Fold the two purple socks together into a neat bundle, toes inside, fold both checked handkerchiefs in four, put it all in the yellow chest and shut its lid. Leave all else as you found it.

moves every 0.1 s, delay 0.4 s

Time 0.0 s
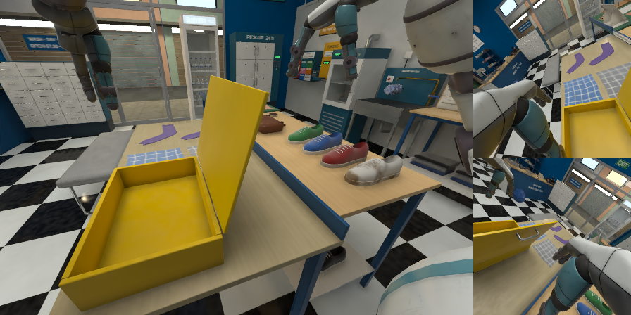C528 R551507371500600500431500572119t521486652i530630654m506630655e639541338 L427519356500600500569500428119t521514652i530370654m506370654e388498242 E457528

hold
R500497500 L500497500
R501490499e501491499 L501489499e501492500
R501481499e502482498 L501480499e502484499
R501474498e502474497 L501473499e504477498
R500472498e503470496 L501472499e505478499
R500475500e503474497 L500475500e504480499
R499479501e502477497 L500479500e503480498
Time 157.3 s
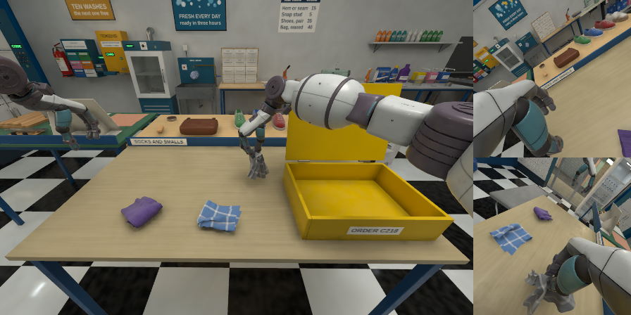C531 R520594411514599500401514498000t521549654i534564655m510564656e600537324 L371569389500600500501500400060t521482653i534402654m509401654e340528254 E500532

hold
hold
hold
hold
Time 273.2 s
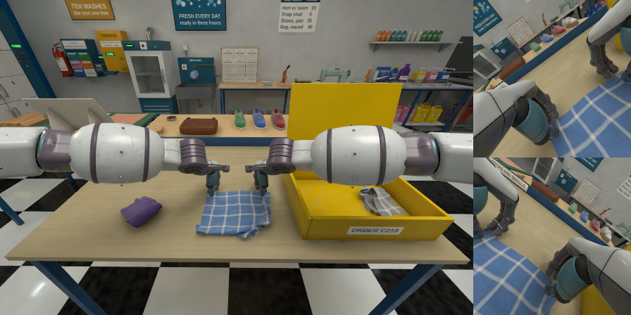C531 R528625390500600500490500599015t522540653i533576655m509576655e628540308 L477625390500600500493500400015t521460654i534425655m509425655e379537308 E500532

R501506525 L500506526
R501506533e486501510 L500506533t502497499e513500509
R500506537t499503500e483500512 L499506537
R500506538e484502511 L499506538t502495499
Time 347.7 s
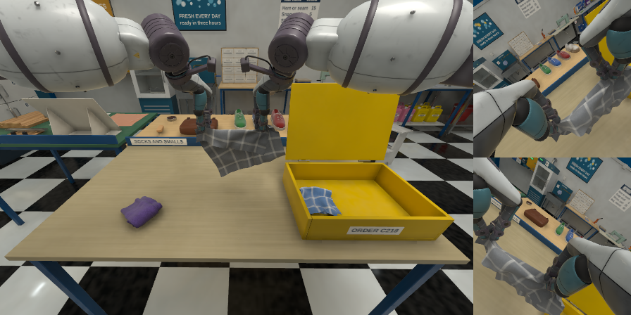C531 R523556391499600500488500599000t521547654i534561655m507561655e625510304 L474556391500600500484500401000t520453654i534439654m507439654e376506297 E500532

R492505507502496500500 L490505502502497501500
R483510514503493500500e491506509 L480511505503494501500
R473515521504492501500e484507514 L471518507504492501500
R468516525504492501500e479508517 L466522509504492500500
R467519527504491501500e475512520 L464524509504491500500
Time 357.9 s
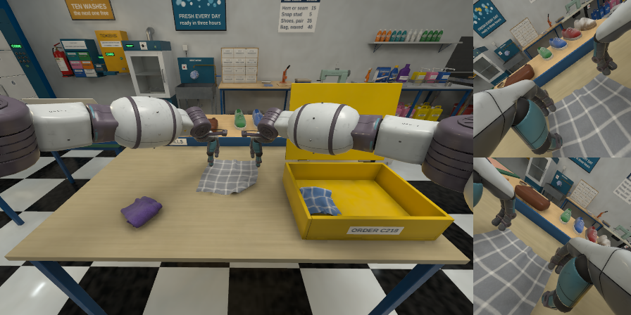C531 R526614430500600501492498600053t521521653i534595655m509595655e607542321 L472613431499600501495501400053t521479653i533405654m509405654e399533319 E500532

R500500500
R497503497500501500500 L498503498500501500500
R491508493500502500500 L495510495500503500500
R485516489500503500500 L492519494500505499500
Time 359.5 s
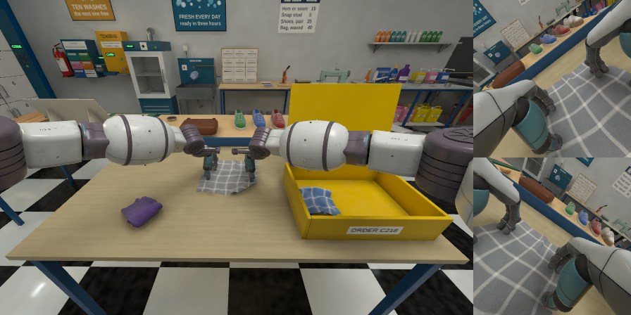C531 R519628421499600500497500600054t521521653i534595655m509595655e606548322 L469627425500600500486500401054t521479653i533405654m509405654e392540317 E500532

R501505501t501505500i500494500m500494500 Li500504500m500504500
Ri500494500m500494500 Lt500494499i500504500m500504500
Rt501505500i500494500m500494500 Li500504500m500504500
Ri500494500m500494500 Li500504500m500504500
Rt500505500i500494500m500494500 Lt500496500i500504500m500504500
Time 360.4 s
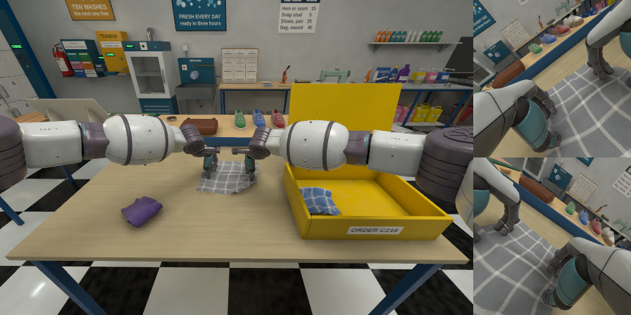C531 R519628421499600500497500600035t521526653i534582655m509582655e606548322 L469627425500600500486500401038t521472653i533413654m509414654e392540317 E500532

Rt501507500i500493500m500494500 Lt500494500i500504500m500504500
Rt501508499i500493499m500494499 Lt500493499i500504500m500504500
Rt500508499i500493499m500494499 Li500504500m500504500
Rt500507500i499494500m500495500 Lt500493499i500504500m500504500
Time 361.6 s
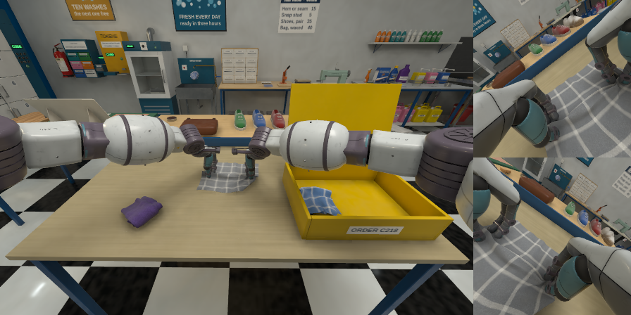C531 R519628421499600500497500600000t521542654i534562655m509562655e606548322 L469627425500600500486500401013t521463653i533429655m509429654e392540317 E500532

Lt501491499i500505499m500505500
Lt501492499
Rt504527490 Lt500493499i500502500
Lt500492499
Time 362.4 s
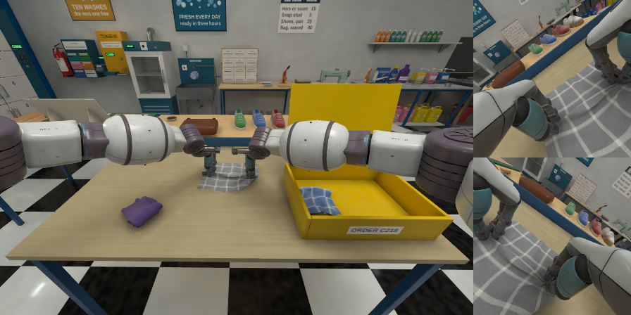C531 R519628421499600500497500600000t520544654i533561654m508561655e606548322 L469627425500600500486500401000t521455654i534438655m509438655e392540317 E500532

Lt503471489i496513495m498513493
hold
Lt504472489
hold
hold
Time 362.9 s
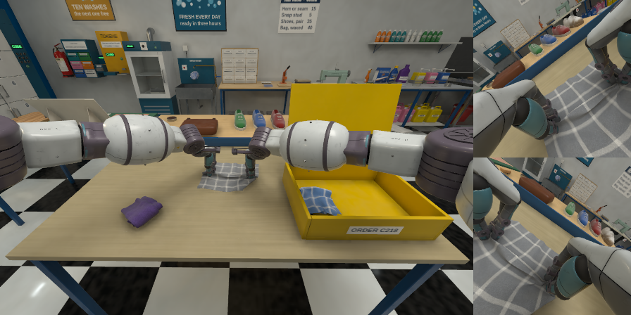C531 R519628421499600500497500600000t520544654i533561654m508561655e606548322 L469627425500600500486500401000t521454654i534439655m508438655e392540317 E500532

R502499502 L499498501
R502491501 L499490501
R501480500502499500500e506488497 L499479501501500500500
R502470498503498500500e508484496 L500470498503499500500
R504462497504498500500e510481495 L503462494504498500500
R506459495504498500500e513481493 L505459492504498500500e494477494
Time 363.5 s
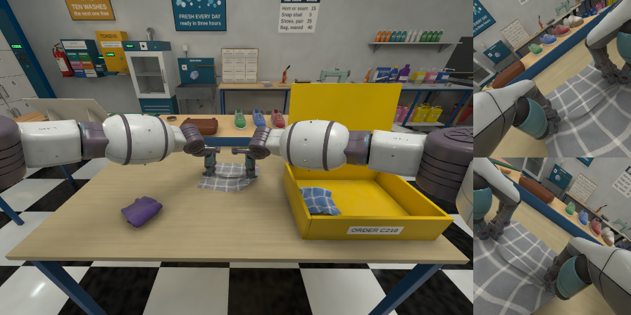C531 R519627421499600500497500600000t520544654i533561654m508561655e607548322 L469626424500600499486499401000t520453654i534439654m507438655e392539316 E500532

R508457495504498500500e514480492 L507457491504498500500
R509458494504498500500e517480489 L509458489504498500500
R511464490503498499500 L512466484503498500500
R514471488503498499500 L513474481503498500500
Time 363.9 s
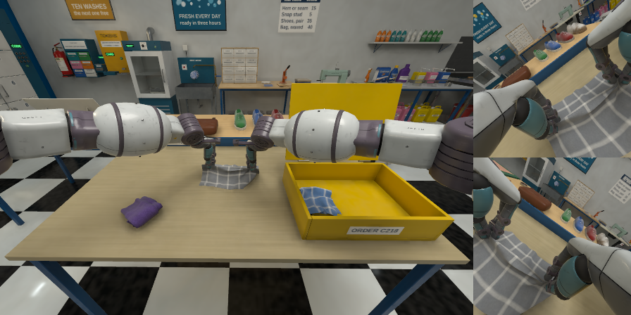C531 R520614420499600505495495600000t520544654i533561654m508561655e610542320 L470613423500600504487504401000t520453654i534440654m507438655e390534315 E500532

R514482487503498500500 L512485481503498500500
R512489489504498500500 L510492485504498500500
R507496494 L506497492
R502499498
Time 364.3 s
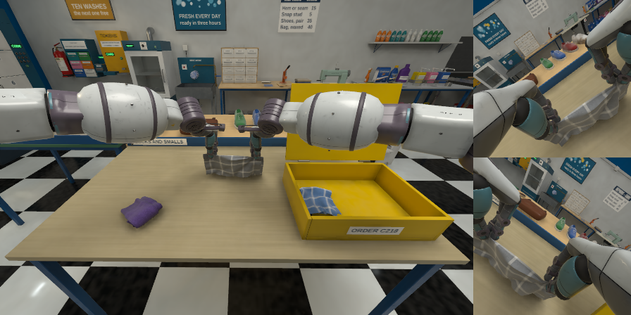C531 R524598417500599510492490599000t520544654i533561654m508561655e616534316 L474597418500600510490510401000t520453654i534440654m507438655e387525311 E500532

hold
hold
L500500500
hold
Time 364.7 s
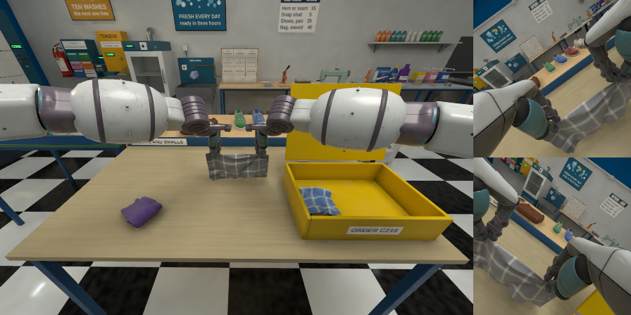C531 R528594414499599515490485598000t520544654i533561654m508561655e623533311 L478594413500599514493514401000t520453654i534440654m507438655e386522310 E500532

R501500500
hold
hold
hold
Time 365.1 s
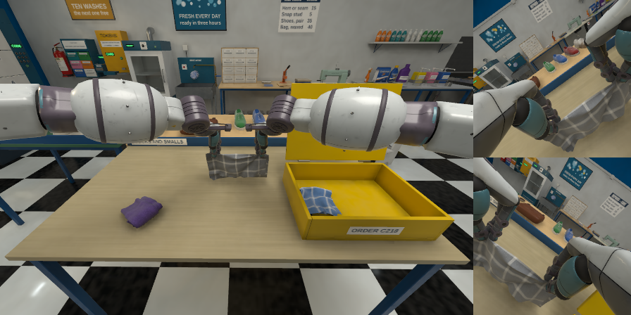C531 R528594414499599514490486598000t520544654i533561654m508561655e623533311 L478594413500599514493514401000t520453654i534440654m507438655e386522310 E500532

hold
hold
hold
hold
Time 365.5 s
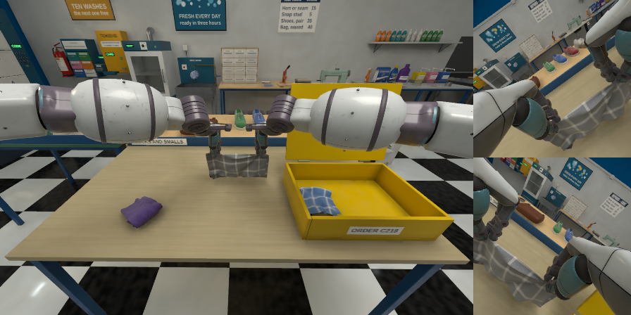C531 R528594414499599514490486598000t520544654i533561654m508561655e624533311 L478594413500599514493514401000t520453654i534440654m507438655e386522310 E500532

hold
hold
hold
R501506493502500500500 L499507492502500500500
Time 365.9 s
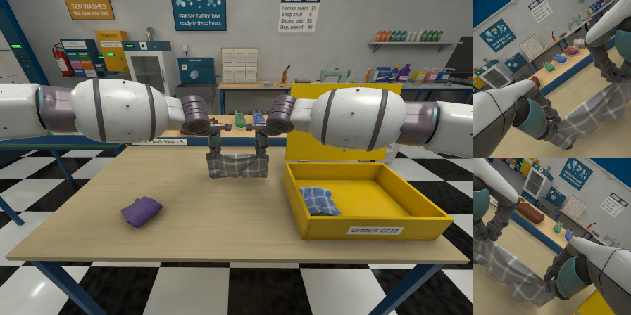C531 R528594414499599514490486598000t520544654i533561654m508561655e624533311 L478594413500599514493514401000t520453654i534440654m507438655e386522310 E500532

R501514485504500500500 L499514485504500500500
R501522478505500500500e514510491 L499521478505500500500
R500523475505500500500 L499523475505500500500
R500525472505500500500 L499526472505500500500
R500526471505499500500 L500525471505500500500
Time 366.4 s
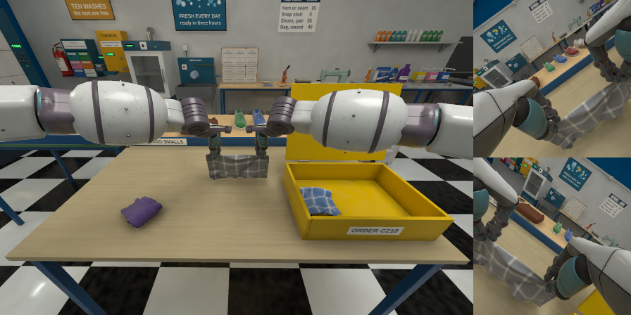C531 R528596412499599516490484598000t520544654i533561654m508561655e624533311 L478596411500599515493515401000t520453654i534439654m507438655e385523310 E500532

R501526470505500500500e513516490 L500525470505500500500e488515494
R501525468504500500500e512515490 L500525469505501501500e489515495
R500524468504500500500e511516490 L499524468505500501500e488517495
R501525467504500500500e511517491 L499524467505500500500e491519493
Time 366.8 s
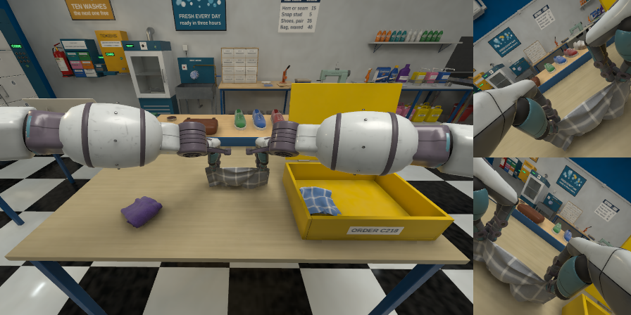C531 R528605402499597523490477597000t520544654i533561654m508561655e630539307 L478605401500597523493523403000t520453654i534440654m507438655e380528307 E500532

R501522468504500500500 L499521468504500500500
R501520467503500499500 L500520468503500500500
R500517470 L500517470
R501515474e506508494 L499515474
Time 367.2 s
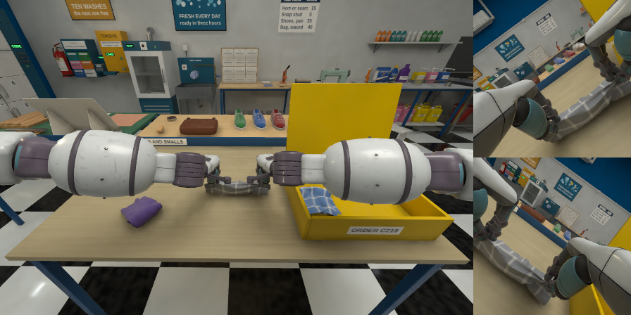C531 R528615389499595530490470595000t520544654i533561654m508561655e635546303 L478615388500595530493530405000t520453654i534440654m507438655e375536304 E500532

R501512480500500500500e505505495 L499511480
R500508485t504526490e503503497 L499508486t504473489i496511495
R500505492t503518493i499496498m500496496 L500505492t503482493i498503498m501504496
Rt502501498i501512502m501511499 Lt502501498i500489501m502490499
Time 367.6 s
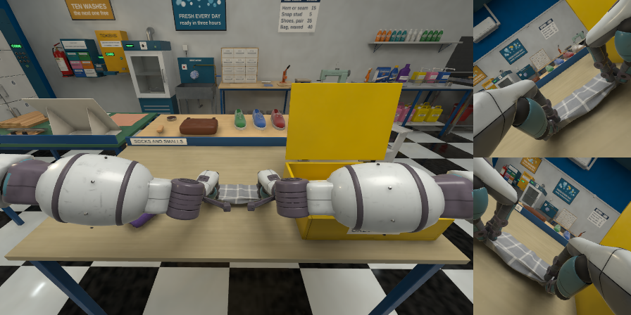C531 R528622376499594534490466594000t520544654i533561654m508561655e639552300 L478622375500594534493534406000t520453654i534440654m507438655e372542302 E500532

Rt501490499i501519500m501519500 Lt501513499i501482501m501481500
Rt500486501i500519500m500519501 Lt500517500i500481500m500482500
Ri500513499 L500500500i500486500m500488501
Ri500505499 Li500494499
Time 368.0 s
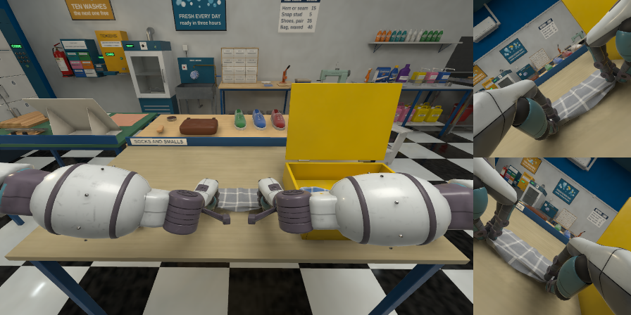C531 R529626371499594534491466594000t521545653i534563655m509563654e640554298 L479625370500594534493534406000t520452653i534437655m508436654e371545301 E500532

Ri500501500 Lm500499500
R500500500 Lt500503501
Lt500504501
Rt500498500
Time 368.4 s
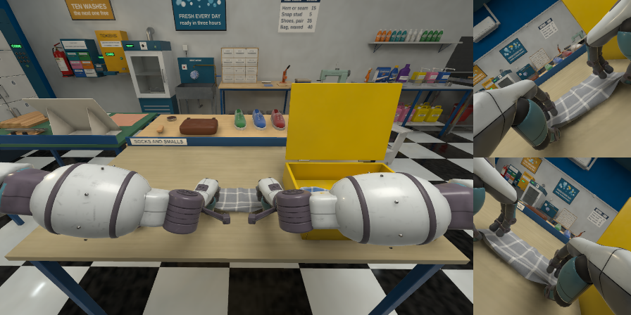C531 R529626371500594534490466594029t521534653i534583655m509583654e640554298 L478625370500594534493534406028t521465652i534417655m509417655e371545301 E500532

hold
Lt501504501
Rt501498500
hold
R500501499 L500501498t501505501
R500500496 L500501488
R500500492 L500498477
R500500489 L500485471t500505501i500501500e494493494
R500499487t500499501 L499470473e492484492
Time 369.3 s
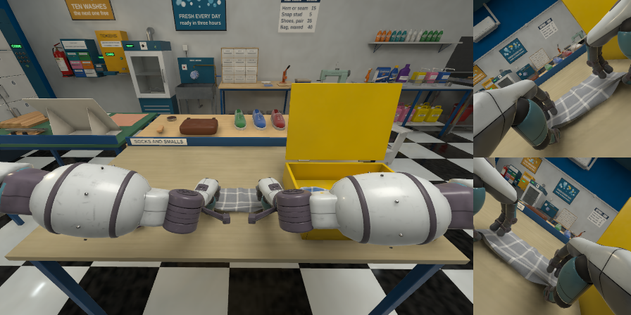C531 R529625371500594534490466594031t522532653i534583655m509584655e640554298 L478625370500594534493533406029t521466653i534416654m509417654e371545301 E500532

R501498485 L495456484t499498500e489474488
R500496483500499500500t500501500 L490450495t499496499e487470484
R500491485499493499500 L482449504498500500500
R500486487497486497500t500500499i500501500m500501500 L473454508496500500500t500500499i500498500m500498500
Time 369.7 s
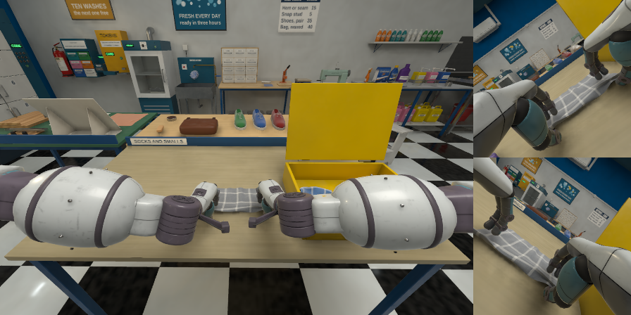C531 R529625367499594534490466594031t522532653i534583655m509584655e641554297 L478621361500594534493534406034t522471654i534417654m509417654e369544299 E500532

R500482492496483496500t499495500i500505500m500505500e516477484 L462464512496499500500t500505500i500494500m500494500
R498478497496482497500t499492500i500508500m500508500e513472486 L455474514496499500500t500509500i500491500m500491500
R495477502496481497500t500490500i500510500m500510500 L450482516495499500500t500510500i500490500m500490500
R491479506496481497500t500490500i500510500m500510500 L448485517495499500500t500510500i500490500m500491500e475496461
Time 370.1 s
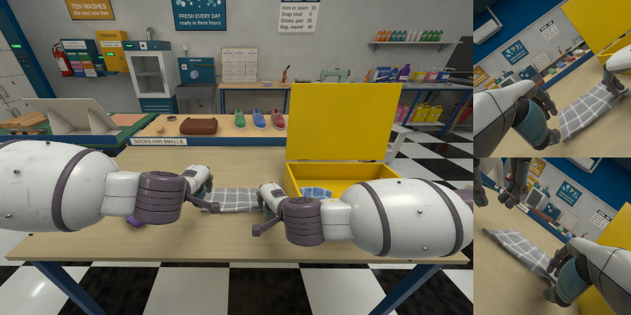C531 R529622360498595532481468593031t522532653i534584655m509584655e645552293 L471599360500595532493532405031t521468653i534417654m509416654e360531289 E500532

R488483509495481497500 L448485517496498500500e479497464
R485487512495481497500 L449486517496498500500e481500467
R483491514496481497500 L449487516495499500500e484502470
R481493515496481497500 L448486517495499500500e487500473
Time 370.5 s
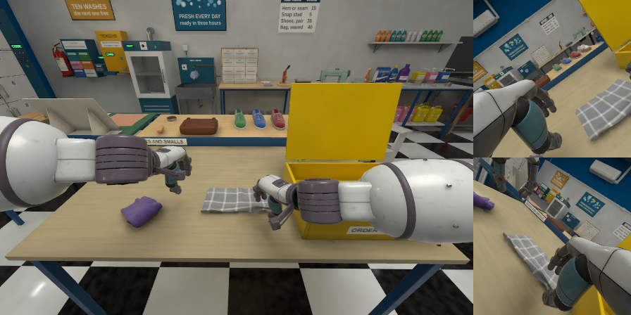C531 R527614360496596528458473587050t521523653i534593655m509593655e648544290 L454591365500596526494526404051t521477653i534406654m509406654e351528277 E500532

R481498515496482497500 L448486517496499500500e489501476
R481498516496482497500 L448486517496498500500
R481499515496482497500 L449485516496498500500
R482501515496482497500 L449487516496499500500
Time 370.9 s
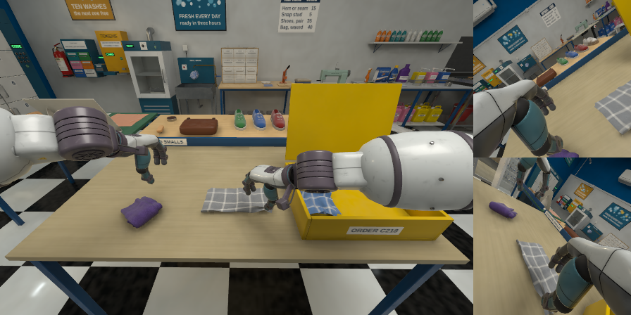C531 R521610364494598521435480574060t521518653i534598655m509598655e645533292 L433586371500598520495520402060t521482653i534402654m509402654e343528262 E500532

R483502514496482497500 L449486516496499500500e497499491
R484503514496482497500 L449486517496498500500e498496493
R485504511496481497500 L450485517496498500500
R487505509496481497500e484527518 L450487516496499500500
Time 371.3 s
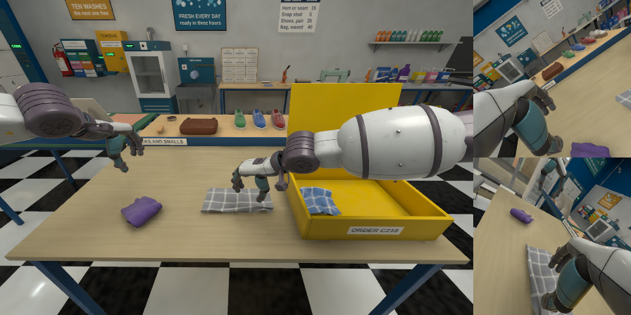C531 R513609370494599514417488555060t521518653i534598655m509598655e635522300 L411580377500599514497514401060t521482653i534402654m509402654e340528254 E500532

R488504508496481497500e483525517 L452487515496499500500
R489504508496481497500e481524517 L456489514496499501500
R491503506496482497500e480520516 L465490512496499501500
R493503505497483497500e479516515 L475493509496499500500
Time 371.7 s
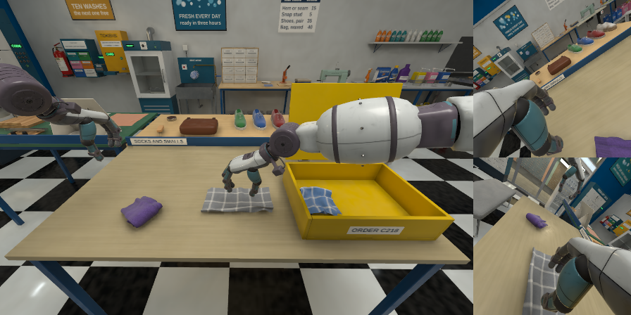C531 R506611374496600507405494531060t521518653i534598655m509598655e626522308 L390574384501600507499507400060t521482653i534402654m509402654e339528251 E500532

R496502503498489498500 L486496504497499500500
hold
L500500499
hold
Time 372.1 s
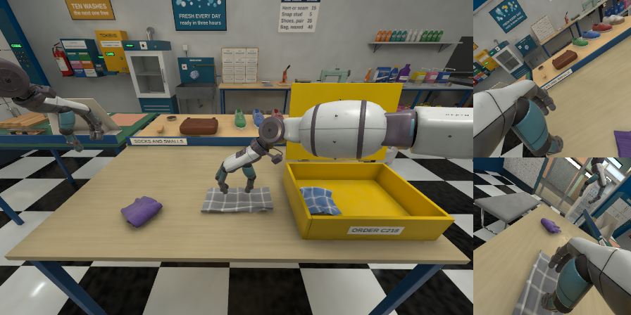C531 R502612377499600501400499505060t521518653i534598655m509598655e618532314 L373569388501600501500501400060t521482653i534402654m509402654e340526253 E500532

hold
hold
L500501501
hold
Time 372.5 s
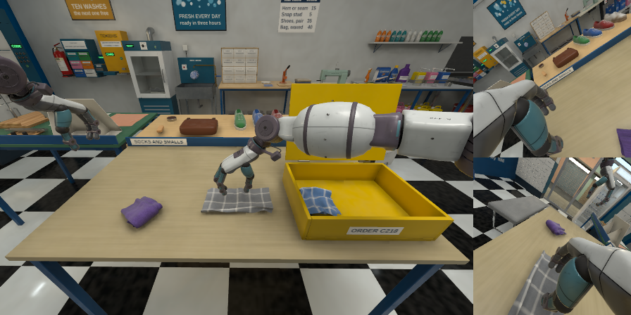C531 R502613378500600500400500499060t521518653i534598655m509598655e615535317 L371569389501600499501499400060t521482653i534402654m509402654e340526254 E500532

hold
L500500500
hold
hold
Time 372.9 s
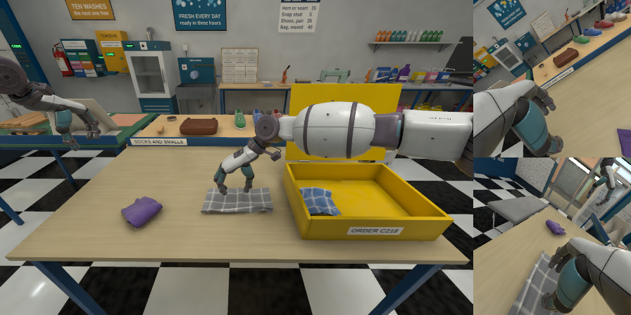C531 R502613378501600500400500499060t521518653i534598655m509598655e615535317 L371570389501600499501499400060t521482653i534402654m509402654e340526254 E500532

R502509502t500501500i500498500m500498500
R504518503
R504525504e500513501
R503526503t500501500e498511502
R502524502
R501521501
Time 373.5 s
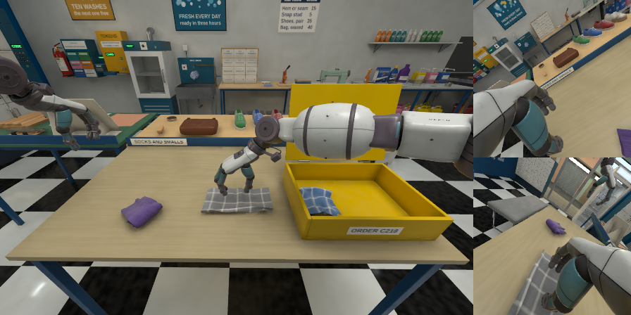C531 R502615378501600500400501499058t521519653i534597655m509597655e615535317 L371570389501600499501499400060t521482653i534402654m509402654e340526254 E500532

R500516500
R500511500
R501506500
Rt500502500i500498500m500498500
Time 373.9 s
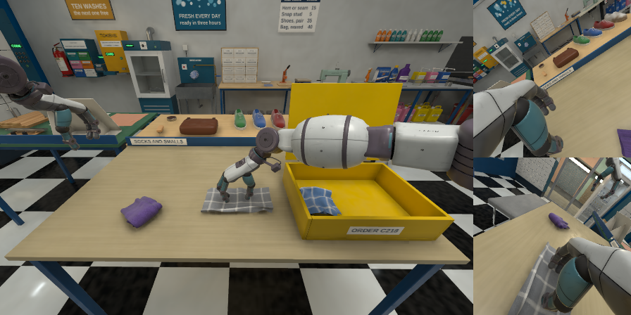C531 R503626379501600500400501499057t521519653i534596655m509596655e614542318 L371569389501600499501499400060t521482653i534402654m509402654e340526254 E500532

R501506500t500505500i500495500m500495500
hold
Rt500505500i500495500m500495500
Rt500504500i500495500m500495500
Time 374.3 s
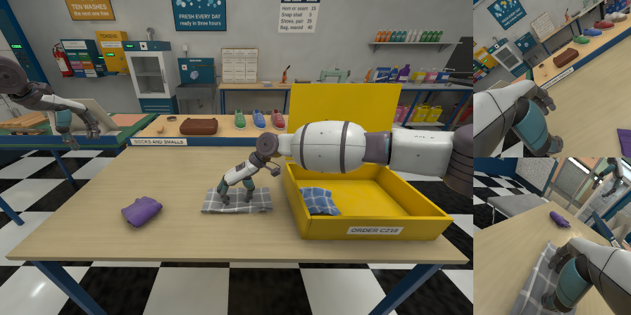C531 R503628380500600500400500499056t521520653i534596655m509596654e614544318 L371569389501600499501499400060t521482653i534402654m509402654e340526255 E500532

Rt500504500i500495500m500495500
Rt500504500i500495500m500495500
Rt500505500i500495500m500495500
Rt500505500i500495500m500495500
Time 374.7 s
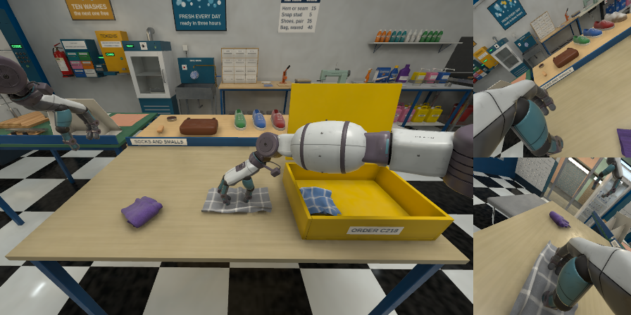C531 R503628379499600500400499499047t521524653i534592655m509590654e614544318 L371569389501600499501499400060t521482653i534402654m509402654e340526254 E500532

Rt500505500i500495500m500495500
Rt500505500i500495500m500495500
Rt500506500i500495500m500495500
Rt501506500i500495500m500495500
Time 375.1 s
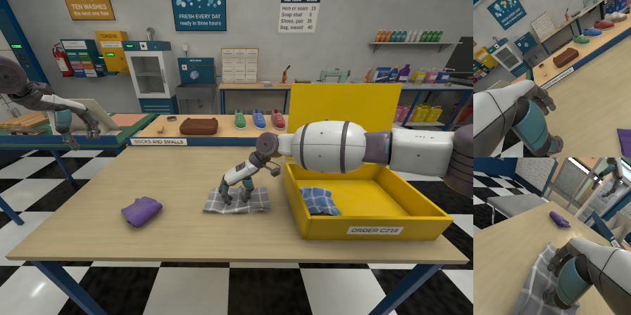C531 R503628379500600500400500499038t521528653i534588655m509584654e614544318 L371569389501600499501499400060t521482653i534402654m509402654e340526254 E500532

Rt501506500i499495500m500495500
Rt500506500i499495500m500495500
Rt500506500i500495500m500495500
Rt500507500i500495500m500495500
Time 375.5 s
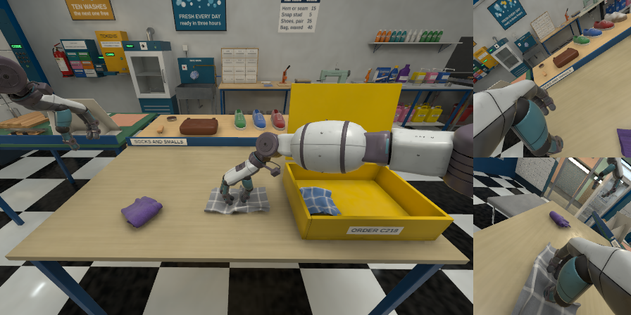C531 R503628379500600500400500499027t521533654i534583655m509578655e614543318 L371569389501600499501499400060t521482653i534402654m509402654e340526254 E500532

Rt500507499i500495500m500494500
Rt500508499i500495500m500494500
Rt501507499i500495500m500494500
Rt500505500i500495500m500494500
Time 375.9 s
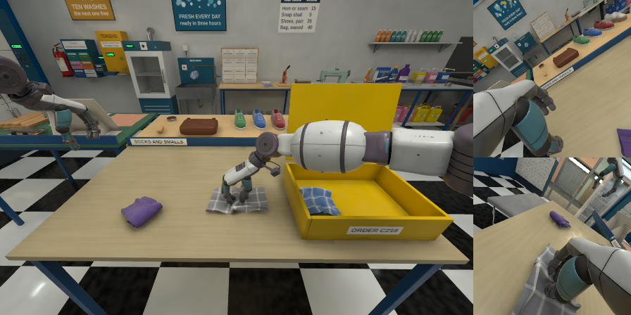C531 R503627380500600500400500499016t521538654i534577655m509572655e614543318 L371569389501600499501499400060t521482653i534402654m509402654e340526254 E500532

Rt500505500i500495500
Rt500506500i500494500m500499500
Rt500502499i500494500m500499499
Ri500494499
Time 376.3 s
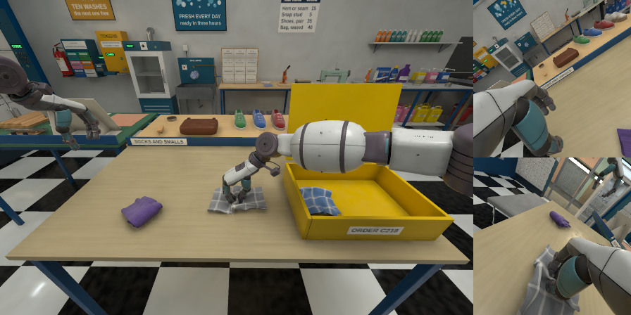C531 R503627379500600500400500499002t521545653i534571655m509565655e614543318 L371569389501600499501499400060t521482653i534402654m509402654e340526254 E500532

Rt501514496i499494498m499493497
Rt502523493i497492496m498489495
Rt503530490i497489495m498486493
Rt503529489
